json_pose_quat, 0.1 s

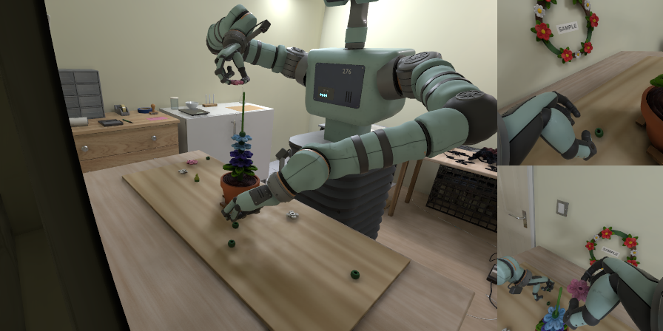R 511 7 1142, -6 49 -87, 99 13 0, 21, tips 13 17 90, 14 62 91, 5 38 52. L 588 145 873, -7 -49 -87, -99 14 0, 17, tips 14 -19 91, 14 -60 92, 5 -37 62. Camera 901 557 1207, -58 -72 -37, -79 61 5
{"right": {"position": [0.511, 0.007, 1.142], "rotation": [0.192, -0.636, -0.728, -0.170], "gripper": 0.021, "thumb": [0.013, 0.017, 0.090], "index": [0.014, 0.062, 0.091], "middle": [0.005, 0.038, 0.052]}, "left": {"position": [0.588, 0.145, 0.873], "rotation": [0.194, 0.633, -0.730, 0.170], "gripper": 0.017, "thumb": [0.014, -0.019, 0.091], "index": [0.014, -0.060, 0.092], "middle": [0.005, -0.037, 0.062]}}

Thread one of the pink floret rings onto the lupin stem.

{"right": {"position": [0.510, 0.018, 1.140], "gripper": 0.005, "thumb": [0.014, 0.021, 0.089], "index": [0.015, 0.056, 0.089], "middle": [0.005, 0.037, 0.053]}, "left": {"position": [0.587, 0.138, 0.862], "index": [0.014, -0.059, 0.092]}}
